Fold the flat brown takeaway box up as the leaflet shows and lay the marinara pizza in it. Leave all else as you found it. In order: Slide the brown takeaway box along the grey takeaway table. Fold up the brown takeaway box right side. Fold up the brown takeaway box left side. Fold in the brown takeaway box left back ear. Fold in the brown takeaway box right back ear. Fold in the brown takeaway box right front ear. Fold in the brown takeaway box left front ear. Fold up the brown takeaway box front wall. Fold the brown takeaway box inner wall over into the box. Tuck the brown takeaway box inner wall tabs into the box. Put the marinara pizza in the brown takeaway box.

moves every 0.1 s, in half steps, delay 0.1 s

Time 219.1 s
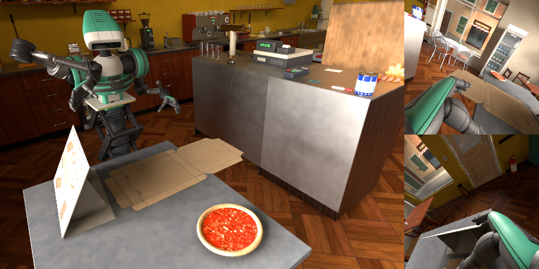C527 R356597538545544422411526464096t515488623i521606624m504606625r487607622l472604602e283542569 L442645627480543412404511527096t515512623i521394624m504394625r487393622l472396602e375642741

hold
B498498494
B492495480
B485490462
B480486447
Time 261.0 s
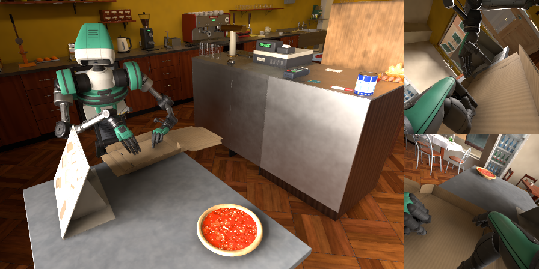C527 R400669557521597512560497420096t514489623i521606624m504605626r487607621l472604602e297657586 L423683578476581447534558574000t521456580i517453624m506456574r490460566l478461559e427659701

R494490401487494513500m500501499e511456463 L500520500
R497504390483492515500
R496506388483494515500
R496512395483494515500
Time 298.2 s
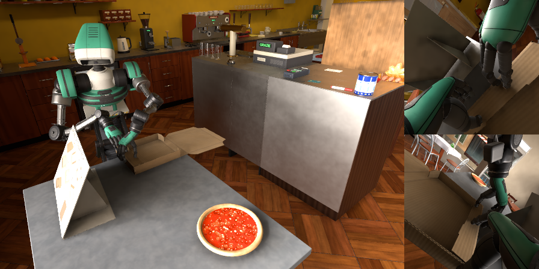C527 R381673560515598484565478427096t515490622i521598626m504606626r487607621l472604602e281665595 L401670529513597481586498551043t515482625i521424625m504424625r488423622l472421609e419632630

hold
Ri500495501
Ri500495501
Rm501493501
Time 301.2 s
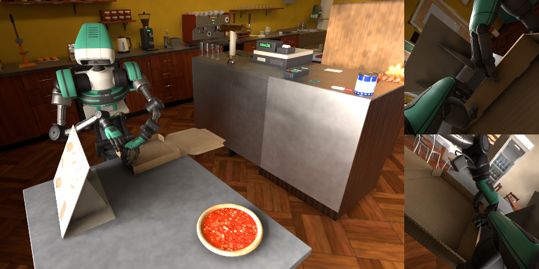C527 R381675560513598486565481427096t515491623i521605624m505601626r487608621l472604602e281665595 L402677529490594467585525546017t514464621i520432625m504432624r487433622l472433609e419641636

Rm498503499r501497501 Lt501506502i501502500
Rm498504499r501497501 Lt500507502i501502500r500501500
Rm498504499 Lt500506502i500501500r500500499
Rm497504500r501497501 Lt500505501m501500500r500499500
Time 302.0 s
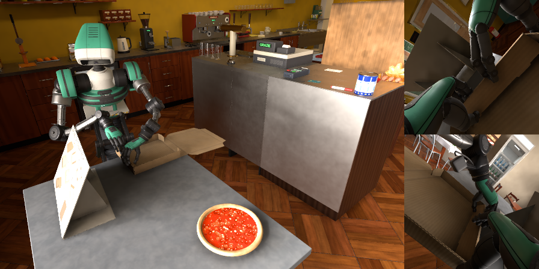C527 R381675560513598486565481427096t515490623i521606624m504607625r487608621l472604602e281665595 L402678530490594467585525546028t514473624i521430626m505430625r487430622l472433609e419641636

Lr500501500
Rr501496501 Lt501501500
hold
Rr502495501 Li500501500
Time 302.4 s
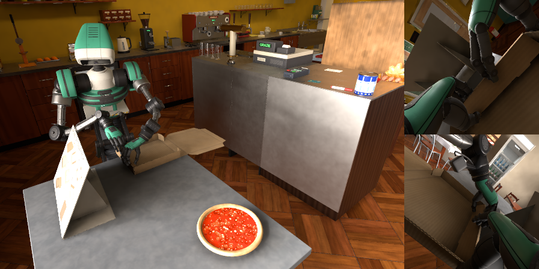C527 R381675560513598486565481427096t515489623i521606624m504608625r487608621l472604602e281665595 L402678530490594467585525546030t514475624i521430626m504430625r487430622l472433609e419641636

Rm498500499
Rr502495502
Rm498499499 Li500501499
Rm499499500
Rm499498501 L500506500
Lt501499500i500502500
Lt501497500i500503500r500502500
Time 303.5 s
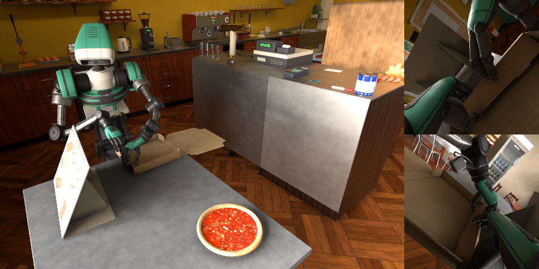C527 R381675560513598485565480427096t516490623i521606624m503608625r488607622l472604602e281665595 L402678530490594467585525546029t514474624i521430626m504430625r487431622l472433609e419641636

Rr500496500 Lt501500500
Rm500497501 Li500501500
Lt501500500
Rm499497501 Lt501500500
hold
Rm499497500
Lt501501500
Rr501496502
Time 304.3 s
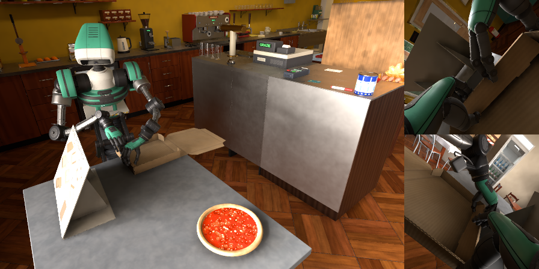C527 R381675560513598485565480427096t516490622i521606624m504607626r487607621l472604602e281665595 L402678530490594467585525546030t514475624i521429626m504430625r487431622l472433609e419641636

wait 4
Rt499503501
hold
hold
Rm498498500r500496501
Rm498499500
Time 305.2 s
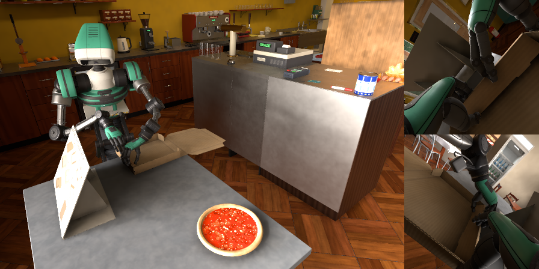C527 R381675560513598485565480427096t515489623i521606624m504606625r487607622l472604602e281665595 L402678530490594467585525546031t514475624i521429626m504430625r487431622l472433609e419641636

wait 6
Rm499500500r501496500
hold
hold
Rr501497501
hold
Rm499500501
hold
hold
hold
Rr501498501
Rm499500500
hold
hold
hold
Rr501498501 L498514497499502503500t501498500
Rm499500499 L494522494499502505500t502490498i500504499m500502499
Rr501498501 L494528494499502505500t502492498i500505498r501503499
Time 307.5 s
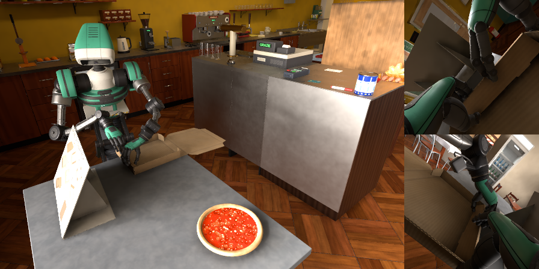C527 R381675560513598485565480427096t515490623i521606624m504606626r488606622l472604602e281665595 L402678529490594467585525546030t514475624i521430626m504430625r487431622l472433609e419641635

L495526496498502504500t501495499i500503499l500501500
Rm501500500
R499502498 L497512499
R499488498503500501500 Lt502498500i500503499
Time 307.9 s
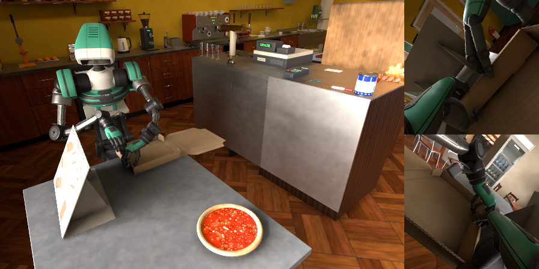C527 R381675560513598485565481426096t515490623i521606624m503606625r488607622l472604602e281665595 L401681529487593466585528544023t514470622i521433625m504432624r488434621l472432610e417642635

R495474503504502502500 Lt502497500m500501500l501502499
R483470515506508506500r500499500 Lt502496500
R474478523509512507500t500499500r499502499 L497510499t502495500i500503500
R480490517508510505500t500496500 Lt502494499i500504499m500501500l501501500
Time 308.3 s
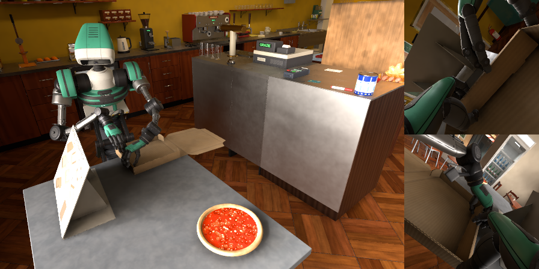C527 R379671561510599488563484424096t515492623i521606624m504606625r489605622l472604602e282665595 L401681529487593466585528545022t514469623i521433624m504432624r488434621l472432609e418642635

Lt502493499i500506499m500502500r500501500
Lt503491498i500507499m500503500
R500500500 Lt503490498
Lt503489497i500508498m501503499r500502500
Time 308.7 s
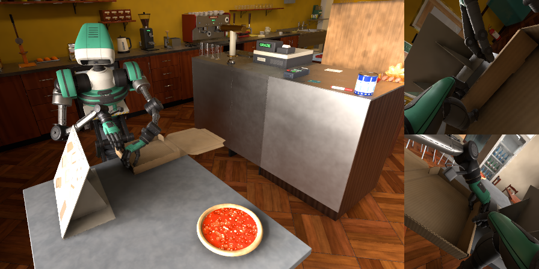C527 R377670564508599490560487421096t515488623i521606624m504606625r488607622l472604602e283665595 L401681529487593466585528545019t514468623i521434625m504434625r488434621l472432609e417642635

Lt503488497i499509498m501504499l500502500
Lt503487497i499510498
Lt503487496m500504499r500502499
Lt503485495i500511497m500504499r500503499l500503500
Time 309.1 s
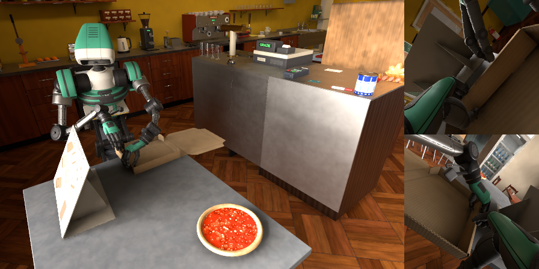C527 R377669564508599490560488421096t515488623i521606624m504606625r488607622l472604602e283665595 L401681528487593466585528544016t514466623i521435625m504435624r488435622l472433609e417642635

Lt503483494i500512496m500505498
Lt504482494m500506498
Lt504481493i499513496l501503499
hold
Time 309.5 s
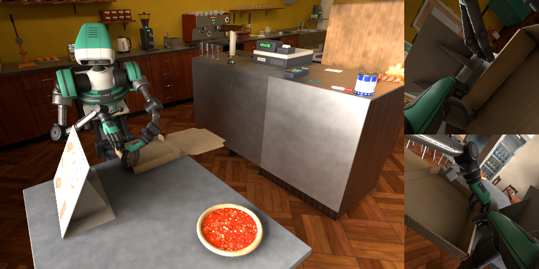C527 R377669564508599490560488421096t515488623i521606624m504606625r488607622l472604602e283665595 L401681528487593466585528544015t514466623i521436625m504436624r488436621l472434610e417642635

Lt504479493i499513496l501503499
Lt504479492i500514495m500506498r500503499
Lt504478491i500515495l500502500
Lt504477491i500516495m500507498
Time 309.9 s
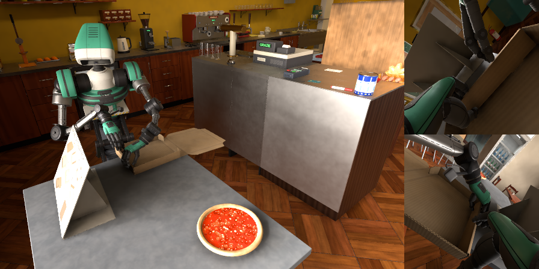C527 R377669564508599490560488421096t515488623i521606624m504606625r488607622l472604602e283665595 L401681528487593466585528544013t514464623i520436625m504437624r488436621l472434609e417642635

L501508502t504476490i499516495l500503500
hold
Lt505475489i499518494m501508498l501503500
hold
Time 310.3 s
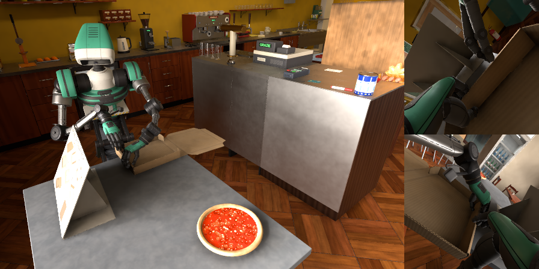C527 R377670564508599490560488421096t515488623i521606624m504606625r488607622l472604602e283665595 L401681528487593466585529544010t514463622i520438625m504438624r488437621l472435609e417642635

Lm500508497r500502500l501504499
hold
Lt504476489i500517493m500508497
Li500517494r500502500l500502500
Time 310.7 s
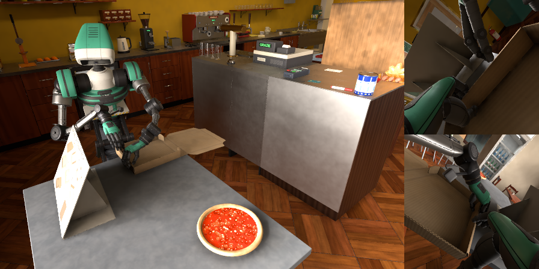C527 R377670564508599490560488421096t515488623i521606624m504606625r488607622l472604602e283665595 L401681528487593466585529544006t514461622i520440625m504440624r488439621l472438609e417642635

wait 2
Lt504477489i499517493m500508497r500502499
hold
R502506499 Lt503481492i498515494m500506498r500502500
R504516500 Lt503484494i498512496r500501500
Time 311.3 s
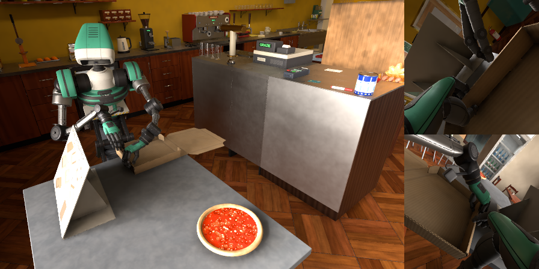C527 R377670564508599490560488421096t515488623i521606624m504606625r488607622l472604602e283665595 L401681528487593466585529544004t515460622i522441625m503441624r487440620l472438609e417642635

R503522501499498503500 Lt502486495m501504499l501501500
R502522499 Lt502487495i500511496
R499520498500500500500 Lt502488495
R500526500
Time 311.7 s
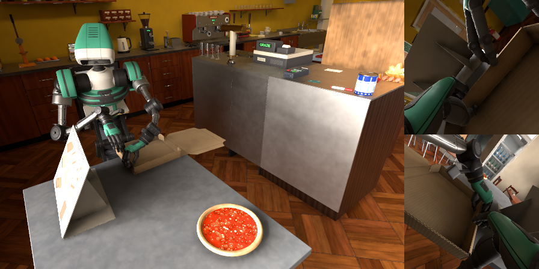C527 R377672564508599489561487422096t515488623i521606624m504606625r488607622l472604602e282666596 L401681529487593466585529544005t514460623i521440625m504441625r487440621l473438609e417642635

R500530500 Lt502489496i499510496
R499536498m499500502 Li499510497
R501534497
Rm500499503 Lm500503498
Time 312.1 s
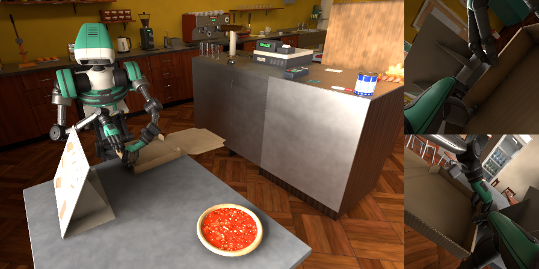C527 R377673564510599486560483422096t515488623i521606624m504607623r488607622l472604602e280666597 L400681529487593466585529544005t514461623i521441625m504441625r487440621l473438609e417642634

R500532496m500499504
Li500509497l500501500
Ri500498501m500496504r500499500l500499500 Lt502490497i500508497m500503499
R501532495t500502501m500496503r500497500l500498501 Lt501496499i500504499m500502500r501500500
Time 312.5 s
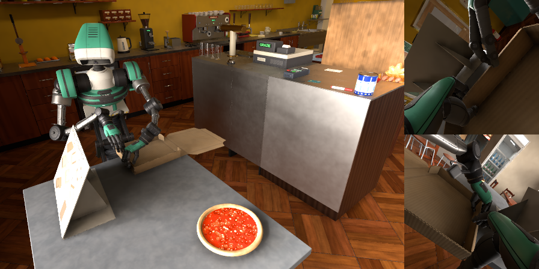C527 R377674564511598485560481423096t515488623i521606624m504607624r488607622l472604602e280666598 L400681529487593466585528545005t514461623i521441625m504441624r487440621l473438609e417642634

R502530492510500508500t500501500i500496501m500496502r500499500l500499500 L502506496t500501500i499500500m501500500r500499500l501500500
R504528491508500505500t500504501i500496501m500494501r500496500l500498501 L503504493t500501500i500499500m500499500l501499500
R505526490508500505500t500506502i500496501m500496501r500494500l500496503 L502504492t500499500i500501500m500500499r500501500l501500500
R505524490507500503500t501516504i500492502m501493502r500494500 L502504492t500501500i500501500r500499500l500499500
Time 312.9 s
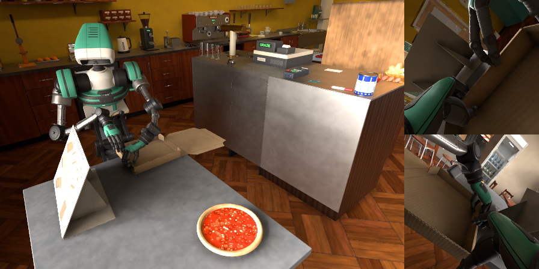C527 R378674564513598483560479423096t515490624i521601625m503604624r488603622l472602603e279667598 L401681528487593466585528545007t514462623i520439625m504440625r487439621l473438609e417641634

R504522491507500503500t501523504i500488502m501491502r500494500l500495503 L502502492i500500499m500499500
R504520491504500502500t501524502i500487501m501490502r500496500 L500480493t499509500i500493499m500493500r500493500l500493500
R504518491504500502500t501524500i499488501m500489502 L500452496t500507501i500496500m500497501r500498500l500498500
R503514493503500501500t501523499i499491500m500486502 L503430501t500511501i500493501m500494501r500495500l500494500
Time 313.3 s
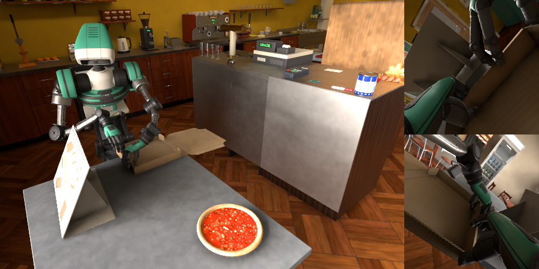C527 R379674562514597480560476423072t515509627i521588627m504606624r488596622l472597606e279667598 L401678527487593466585528545015t514467623i521436625m504436624r488436621l473434610e417640633

R503512493503500501500 L505428509499498503500t501505501i500499501m500498501l500498500e527486510
R507510480503500501500t501518498i500496500r500499500l500499500 L511436531499494510500t501507501i500496500m500495500r500494501l500494500e539508537
R511510463i500498500m500483502r500498500 L520452560496490516500t501500501i501500500m500499500r500499501l500499500e547534570
R513510452t500514498l500499501 L529462583494484522500t500504500i500496500m500496500r500496500l500495500e549552597
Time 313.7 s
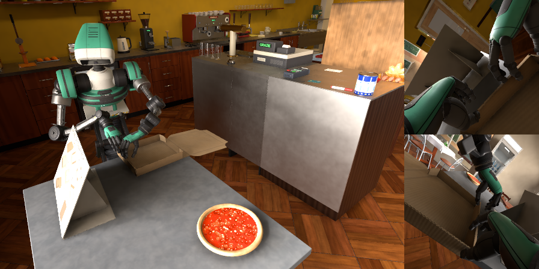C527 R380675560516597479560474424060t516518628i520580628m504606624r488596622l472596607e279667598 L401665530485592465583531546026t515474624i521433626m504433625r488432621l473431610e422639637

R513508448t500514497i500497499m500478501r500498500l500499501 L532464593493482527500t500500499i501500500m500499500r500500499l500500499e542550610
R513510448t500510496i500497498r500493500l500494502 L533468597494482529500t500504500i500496500m500496500r500496500l500496500
R512510446t500502497i501502498m500480501r500492500l500492502 L533468597493482527500t500501500i500500499m500500499r500499500l499500500
R510512447t500497498i501506499m500484501r500493500 L533468597493482527500t500504501i500497500m500497500r500496500l500496500
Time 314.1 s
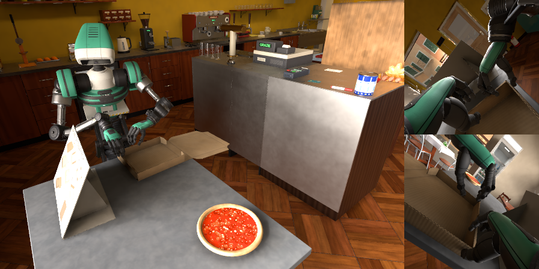C527 R383674550516597479560474424056t515519626i520577627m504603624r488592622l472594608e281664594 L407657548475587458570547553031t515476624i521430626m504430625r488430621l473428609e432649658

R511512449t500496499i501507500m500488501l500497500 L533468597493482527500t500501500i500499500m500499500r500499500l500499500
R506500466t500497500i500506500r499500500l500503499 L533468597494482529500t500503500i500497500m500497500r500497500l500497500
R497480490t500498500m499491502r500501500e506488483 L532470595494482529500m500498500l500498500
R488450507503500501500t500492500i500508500m499498502r500507500l499509497 L522478568496488521500i500498500
